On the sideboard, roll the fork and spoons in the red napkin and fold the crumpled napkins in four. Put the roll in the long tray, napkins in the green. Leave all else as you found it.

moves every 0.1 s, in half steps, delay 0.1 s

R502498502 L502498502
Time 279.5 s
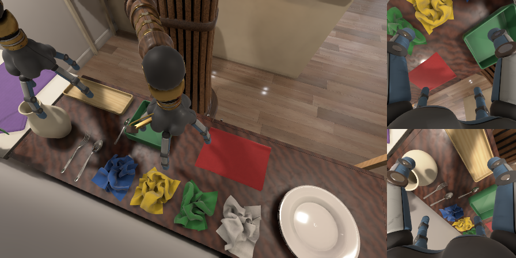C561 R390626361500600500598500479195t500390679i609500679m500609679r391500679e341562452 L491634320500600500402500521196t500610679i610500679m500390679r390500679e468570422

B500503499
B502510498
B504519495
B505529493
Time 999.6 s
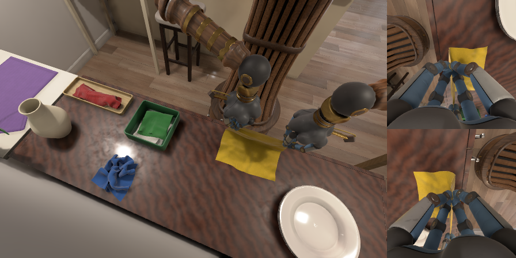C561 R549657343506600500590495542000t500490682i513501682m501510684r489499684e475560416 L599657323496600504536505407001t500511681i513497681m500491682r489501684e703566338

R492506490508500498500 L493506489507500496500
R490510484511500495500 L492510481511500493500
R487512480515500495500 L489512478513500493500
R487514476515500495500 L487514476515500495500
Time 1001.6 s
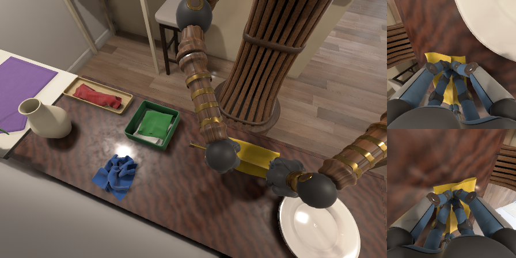C561 R537676319520591537587467536000t500490682i513501682m501509684r489499684e507580393 L587676300510591540539533414001t500511681i513497681m500491682r489501684e656581338

R497506497 L499506496
L500502500500500498500
R500498502
L500498502500500500500
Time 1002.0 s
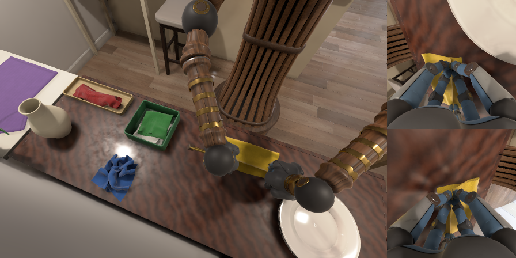C561 R537678318520591537587466535000t500490682i513501682m501509684r489499684e511581392 L586678299511591540539534414001t500511681i513497681m500491682r489501684e652583339

R501498504
hold
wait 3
R501496506
hold
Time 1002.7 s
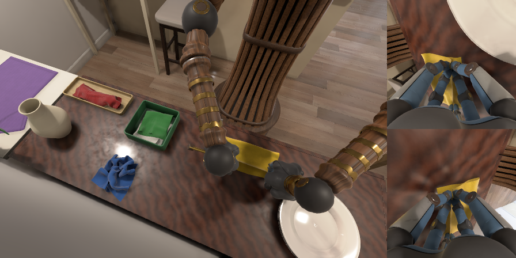C561 R537678318520591537587467536000t500490682i513501682m501509684r489499684e512581391 L586678298511591540539534414001t500511681i513497681m500491682r489501684e652583339

hold
hold
Rt500512493i483499491m499482491r521501490 Lt500489493i483503490m500515491r519499490
Rt500503495i493499494m499493495r509501494 Lt500497496i493503494m500504495r507499494
Rt500492498i505499496m499508497r494501496 Lt500509500i505503497m500488500r493499497
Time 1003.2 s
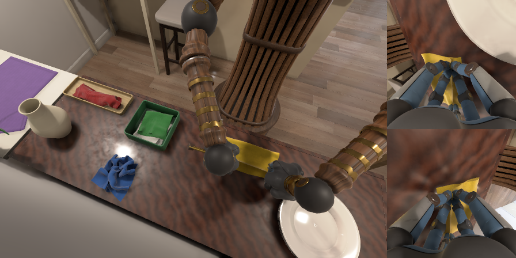C561 R537677318520591537587467536000t500489682i513501682m501509683r489498684e511581392 L586678298511591540539534414001t500512681i513497681m500491682r489501684e652583339

Rt500490498i509499498m499514498r491502496 Lt500510499i509502498m500487498r491498495
Rt500489498i509499498m499520499r483503498 Lt500510499i509502499m500487498r485498498
Rt500494499i506500500m500511497r490501497 Lt500504499i506500501m500493499r491499498
R500498502t500498500i502500500m500502498r497500498 Lm500497500r496500500
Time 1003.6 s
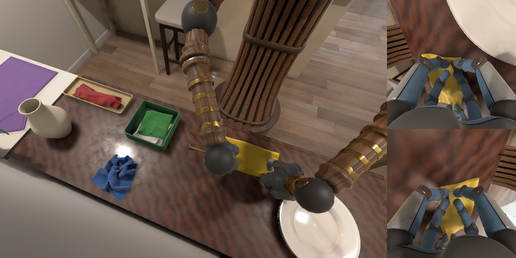C561 R537677318520591537587467535025t500478678i521500678m500523680r477500680e511581392 L586678298511591541539534414024t500522679i521500678m500479678r479500679e652583339

Rr502500499 Lm500500501
R501498504t500502499i498500499m500496499r505500499 Lm500501500r501500500
Rt500505498i493500497m500492497r509500497
Rt500508496i489500494m500488494r512500494 L500498502
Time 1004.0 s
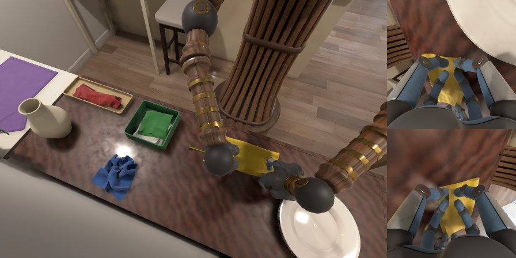C561 R537678318520591537587467536023t500479678i521500678m500522678r479500678e511581392 L586678298511591541539534414025t500522679i522500679m500478679r477500679e652583339

R500498502
Rt500496502i506500503m500506503r494500503 L498498502
R500496500498500500500r490500505 L498496500498500500500
R498496498496500501500t500494503i509500505m500509505 L500496498496500501500
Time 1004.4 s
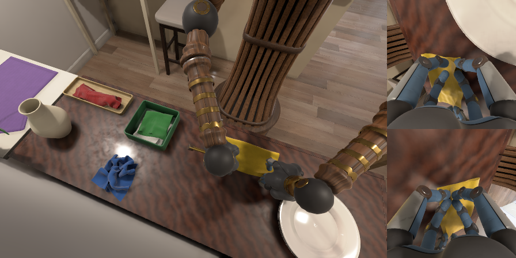C561 R537678317520591537587467536015t500482677i516500676m500517676r484500676e512581391 L586678298511591540539534414025t500522679i522500679m500478679r478500679e651583339

R497496495494500501500i503500502m500503502 L499496496496500501500
R496496493493500504500 L497496495495500503500
R493496489491500504500 L496496493493500504500e494492499
R493494489491500504500 L498496490493500504500
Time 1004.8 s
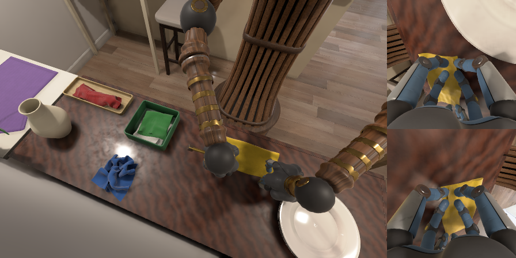C561 R536677316518592533588469537024t500478679i522500679m500522679r478500679e510580392 L585678296510592538538531413025t500522679i522500679m500478679r478500679e652582339

R495494489491500504500 L495494489491500504500
R496490491491500504500e500490498 L493492489491500504500
R497486495490500502500e493486497 L496490493493500504500
R497482497492500502500 L497488495493500504500
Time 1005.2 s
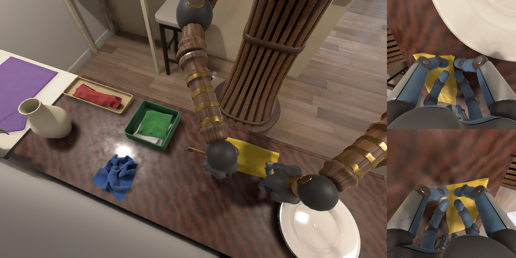C561 R535676312515595526589475539024t500478679i522500679m500522679r478500679e507578393 L584677293507595531538527411025t500522679i522500679m500478679r478500679e654580338

R498480498492500502500 L499484496492500502500
R500482500495500503500 L500484500492500502500
R500484500495500503500 L500484500495500503500
R500486500 L502484500497500503500
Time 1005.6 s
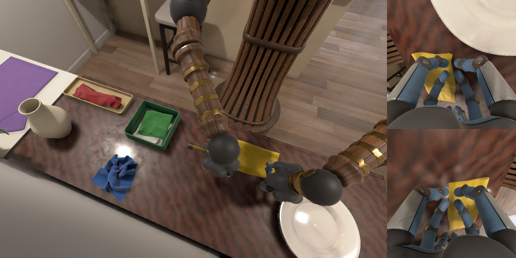C561 R534672311513597521589479540024t500478679i522500679m500522679r478500679e503574394 L583674292505596526537522410025t500522679i522500679m500478679r478500679e658578337

R498490500498502500500 L500484500496500501500
L498488500496500501500
L500492502
R501498504
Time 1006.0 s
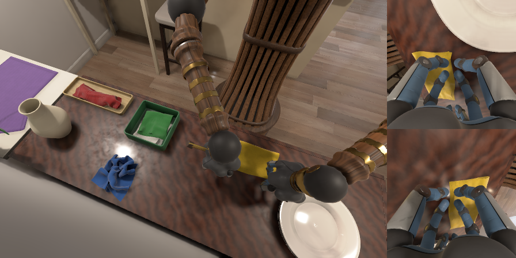C561 R534671310513597520589480540024t500478679i522500679m500522679r478500679e502573395 L583671291504597523537520409025t500522679i522500679m500478679r478500679e661576336

L500498502
hold
hold
L501498504498500500500
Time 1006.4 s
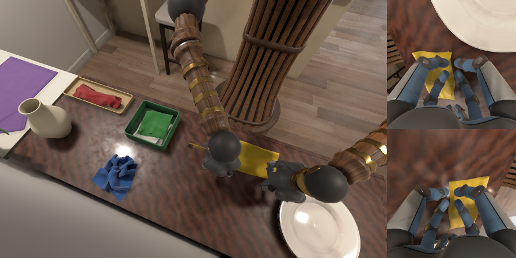C561 R534671310513597520589480540024t500478679i522500679m500522679r478500679e501573395 L583671291504597523537520409025t500522679i522500679m500478679r478500679e661576336

hold
hold
R505498503498504500500t500499500i501500500m500501500r499500500 L509492504497498505500
R509498504497510503500t500497500i503500500m500503500r497500500 L520484506494498510500t500501500i501500500m500499500r499500500
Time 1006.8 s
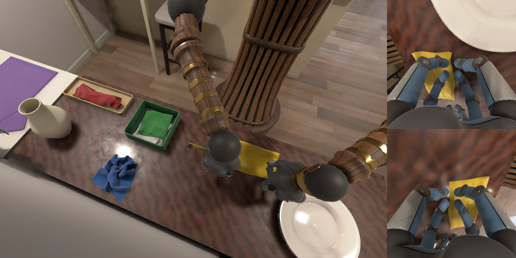C561 R534671310513597520589480540024t500478679i522500679m500522679r478500679e501573395 L583671291504597523537520409025t500522679i522500679m500478679r478500679e662576336

R514496507497518505500t500497500i504500500m500504500r496500500 L532476507489496515500e579490497
R518494508497524505500i503500500m500502500r497500500 L539472510486496520500t500502500i502500500m500497500r498500500e596490499
R518496508497524505500t500496500i504500500m500504500r496500500 L544470513486496521500m500498500e606496507
R516498509497524505500t500497500 L542472515487496523500t500502500i502500500m500498500r498500500e603504514
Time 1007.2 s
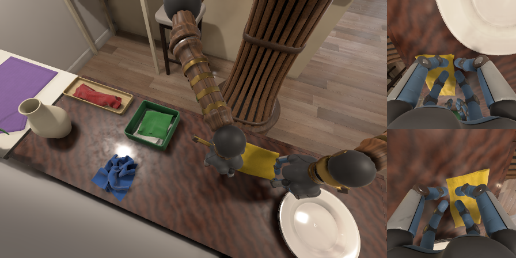C561 R537671311512598516595484526031t500475679i525500679m500525679r475500679e499572397 L590666292491599513537516408028t500524679i523500679m500476679r476500679e681573335

R516496507495524505500t500495500i505500500m500506500r495500500 L538478522488498521500i502500500m500498500e595508520
R516496507495524505500t500498500i503500500m500503500r497500500 L537484529489500517500t500502500i503500500m500498500r498500500e585510524
R514496507497524505500t500495500i506500500m500506500r494500500 L536490535489500517500i502500500e577514526
R514496507497524505500t500498500i503500500m500503500r497500500 L535492537491500514500t500502500i502500500m500498500r498500500
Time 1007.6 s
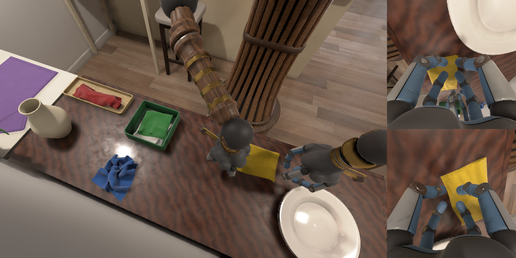C561 R541671312510599511599489508040t500470679i530500679m500530679r470500679e496571398 L598662297476597503536512408032t500526679i526500679m500474679r475500679e704573340

R516498507495524505500t500494500i506500500m500506500r494500500 L533494540491502514500
R516498509497524507500t500497500i503500500m500502500r498500500 L531496540491502514500t500502500i502500500m500498500r498500500
R516498509497524507500t500494500i506500500m500506500r494500500e507492494 L531496540491502514500r498500500
R518498506497524505500t500498500i503500500m500503500r497500500e505492497 L531496538491502514500t500502500i502500500m500498500r498500500
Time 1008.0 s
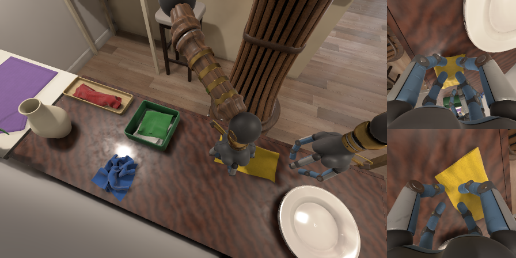C561 R544670313507600507599494490050t500465679i535500679m500535679r465500679e495569399 L605661305465594496534508406036t500528679i528500679m500472679r473500679e722576348

R516496507497524505500t500494500i506500500m500506500r494500500e505496497 L531494538491502514500
R514496507495524505500t500498500i503500500m500503500r497500500e505496495 L531494540491502514500t500502500i502500500m500498500r498500500
R516498507495524505500t500494500i506500500m500506500r494500500e507496494 L531496540491504514500e558520550
R516498509497524505500t500498500i503500500m500503500r497500500 L531496538491502514500i502500500m500498500r498500500e554518551
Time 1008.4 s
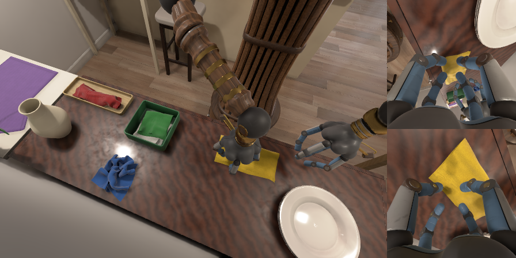C561 R548670314503600502596497471061t500460679i540500679m500540679r460500679e495566398 L612660313455589489532505405040t500530679i529500679m500471679r471500679e738581358

R516498507497524505500t500494500i506500500m500506500r494500500 L528496535490502512500
R516500507497524505500t500498500i503500500m500503500r497500500 L523496530492502510500
R514502507498524502500t500494500i506500500m500506500r494500500 L515496521495500507500
R514504507500524500500t500498500i503500500m500503500r497500500 L509498512499500504500
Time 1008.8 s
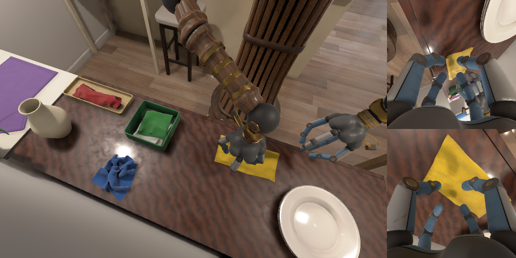C561 R552670315500600500588500453071t500455679i545500679m500545679r455500679e496565397 L618659319447583484531501405042t500531679i531500679m500469679r469500679e749585370

R516504507500524500500t500494500i506500500m500506500r494500500
R516504507500522500500t500498500i502500500m500502500r497500500e514502491 L500500502
R516506507500522500500t500494500i506500500m500506500r494500500
R516504507500524498500t500498500i502500500m500502500r498500500
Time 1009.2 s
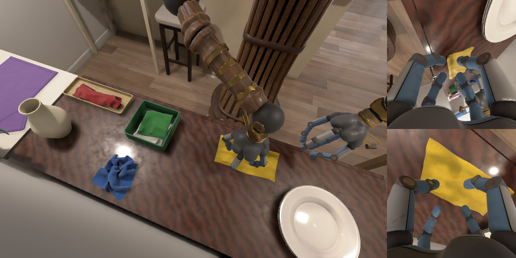C561 R555672316499600500578500438081t500450679i550500679m500550679r449500679e497566396 L619659320446583484530501405042t500531679i531500679m500469679r469500679e751586373

R516504507500524498500t500494500i506500500m500507500r494500500
R514504507500522500500t500498500i502500500m500502500r498500500
R514506507500522500500t500493500i507500500m500507500r493500500
R514504507500524500500t500498500i503500500m500502500r498500500e514504491
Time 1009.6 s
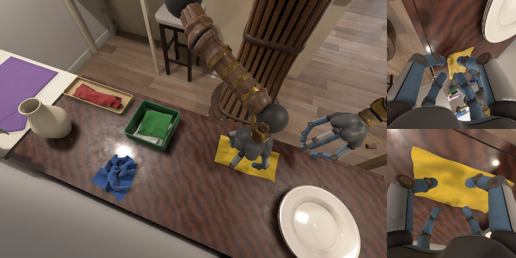C561 R559673317500600500566500425091t500445679i555500679m500556679r445500679e499567396 L619659320446583484530501405042t500531679i531500679m500469679r469500679e751586373

R516504507500524500500t500494500i507500500m500507500r493500500
R516504507500522500500t500498500i502500500m500502500r498500500
R516506507500522500500t500493500i507500500m500507500r493500500
R514506507498522500500t500498500i502500500m500502500r498500500
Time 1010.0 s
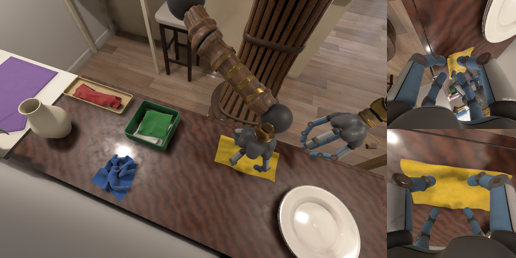C561 R562675318500600501551501414102t500439679i561500679m500561679r439500679e501568395 L619659320446583484530501405042t500531679i531500679m500469679r469500679e751586373

R510510506498516498500t500495500i505500500m500505500r495500500
R505512505500510498500
R503514503
R500516502
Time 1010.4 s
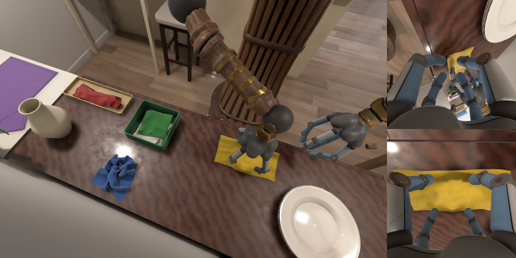C561 R565677318500600500541500409112t500434679i565500679m500565679r435500679e502570394 L619659320446583484530501405042t500531679i531500679m500469679r469500679e751586373

R498512502e511504493 L499498504498500500500
R498508502e507502496
R498506502
R499506504
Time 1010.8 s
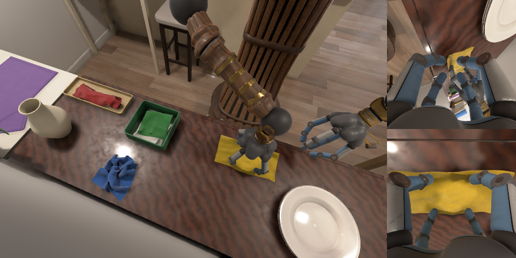C561 R565680318500600500541500409113t500434679i566500679m500566679r434500679e503571394 L619659320446582483530501405042t500531679i531500679m500469679r469500679e752586373

R498502502
R498504502
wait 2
R498504502500498500500
R498504502500494500500
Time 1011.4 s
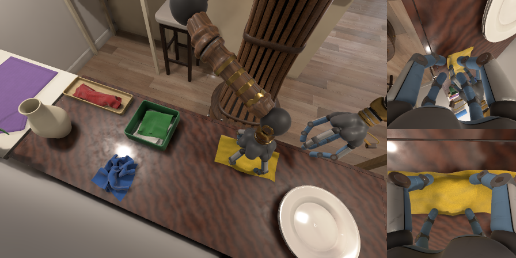C561 R565681318500600500541499409113t500434679i566500679m500566679r434500679e503572394 L619659320446582483530501405042t500531679i531500679m500469679r469500679e751586373

R499502504502486500500r499501501
R499502504502480502500m500501500
R500504502500476500500
R501504504500474500500
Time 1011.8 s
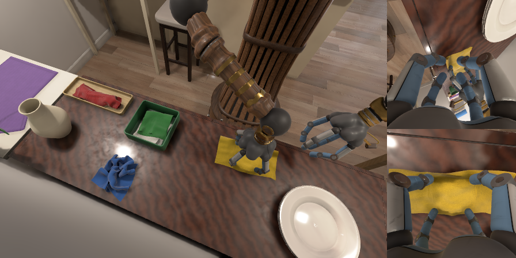C561 R564681318500600500549500413113t500433679i566500679m499566679r434499679e503572394 L619659320446582483530501405042t500531679i531500679m500469679r469500679e751586373

R499504504500472500500r499502500e509500494
R499504504502470500500m501501500r499502500
R499502504502470500500
R501502504500472500500i501498500
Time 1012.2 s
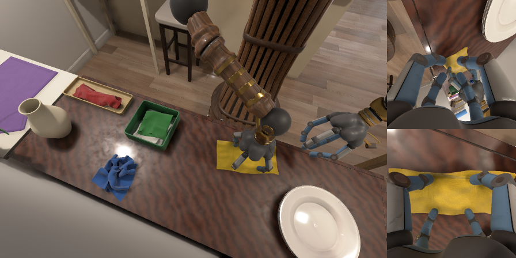C561 R565681318500600499564499423113t500433679i566501679m499566679r434500679e503571394 L619659320446582483530501405042t500531679i531500679m500469679r469500679e751586373

R501504504500472500500
R499502504500472500500
R499502504500472502500m501501500
R499502504500472502500i501499501e511500493
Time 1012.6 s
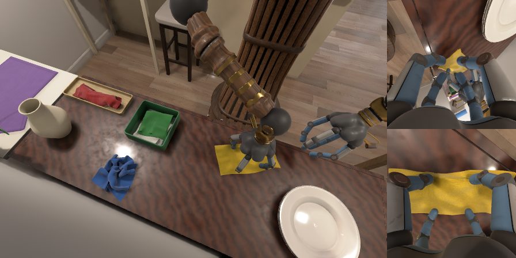C561 R565681318500600499580499440113t500434679i566500679m500566679r434500679e502571394 L619659320446582483530501405042t500531679i531500679m500469679r469500679e751586373

R499502504500470500500
R501502504500470500500
R499502504500472500500 L498498502
R499504504500472500500r500499500
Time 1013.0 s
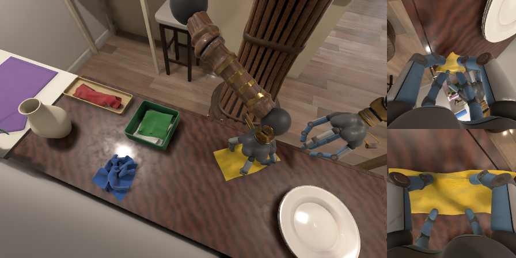C561 R565681318500600500591500459113t500434679i566500679m500567679r433501679e503571394 L619659320446582483530501405042t500531679i531500679m500469679r469500679e751586373

R499504504500472502500i501498500e507498496
R499502504500470502500m500500501
R501502504500470500500
R501504506500472500500
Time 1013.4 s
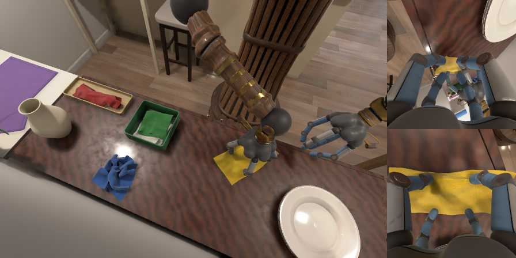C561 R565681319500600500598500480113t500433679i566500679m500566679r434500679e503570393 L619659320446582483530501405042t500531679i531500679m500469679r469500679e751586373

R500504508500472500500
R500504508500472500500e505500497
R502504508500472502500m501501500
R502502510500470502500r500501500
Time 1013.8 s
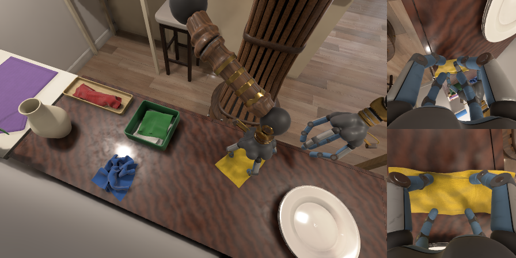C561 R565681319501600500600499498113t500433679i566499679m500566679r434500679e502570394 L619659320446582483530501405042t500531679i531500679m500469679r469500679e751586373

R502502510498470502500i502500500
R500504508498472500500
R500504510500472500500
R501502514500474502500m501501500e505498497
